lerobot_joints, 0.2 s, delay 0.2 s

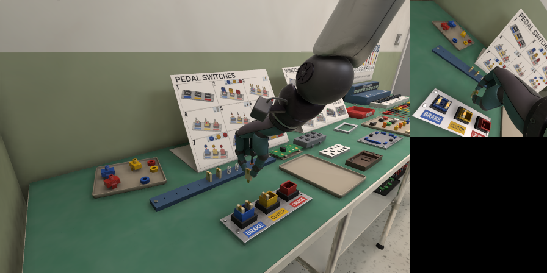R joints 60 42 24 128 1 -23 -26, 412 -219 88, 2 -1 -100, 93 -37 3, 4, tips 15 33 124, 16 60 125, 7 45 64, -10 42 56, -22 41 51. Torso joints 764. Base. Camera 265 191 330, 50 -78 -36, -84 -54 0
{"j1.pos": 60.1, "j2.pos": 41.7, "j3.pos": 23.6, "j4.pos": 127.6, "j5.pos": 0.7, "j6.pos": -22.7, "j7.pos": -25.8, "grip.pos": 4, "thumb_x.pos": 14.8, "thumb_y.pos": 33.5, "thumb_z.pos": 123.8, "index_x.pos": 15.7, "index_y.pos": 59.7, "index_z.pos": 125.2, "middle_x.pos": 6.6, "middle_y.pos": 44.6, "middle_z.pos": 63.7, "ring_x.pos": -10.2, "ring_y.pos": 41.8, "ring_z.pos": 56.4, "little_x.pos": -21.6, "little_y.pos": 41.4, "little_z.pos": 51.4, "t1.pos": 764.3, "forward.pos": 0.0, "left.pos": 0.0, "turn_left.pos": 0.0}

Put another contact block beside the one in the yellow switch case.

{"j1.pos": 70.6, "j2.pos": 42.7, "j3.pos": 25.0, "j4.pos": 133.0, "j5.pos": -9.1, "j6.pos": -26.0, "j7.pos": -25.3, "grip.pos": 0, "thumb_x.pos": 15.8, "thumb_y.pos": 45.4, "thumb_z.pos": 119.9, "index_x.pos": 17.6, "index_y.pos": 47.7, "index_z.pos": 121.2, "middle_x.pos": 6.6, "middle_y.pos": 44.8, "middle_z.pos": 63.4, "ring_x.pos": -10.6, "ring_y.pos": 42.1, "ring_z.pos": 55.8, "little_x.pos": -21.3, "little_y.pos": 41.4, "little_z.pos": 51.4, "t1.pos": 764.3, "forward.pos": 0.0, "left.pos": 0.1, "turn_left.pos": 0.0}
